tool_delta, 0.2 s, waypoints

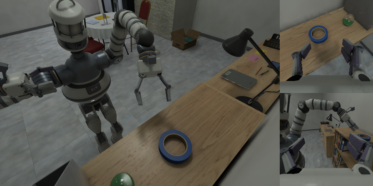R -344 314 444, 90 7 43, 43 2 -90, 120. L 36 369 353, 12 66 -74, -99 0 -15, 92. Camera 494, -3 68 73, 100 4 0

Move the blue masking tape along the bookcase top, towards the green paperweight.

R500500500500500500500 L498499487500499500528
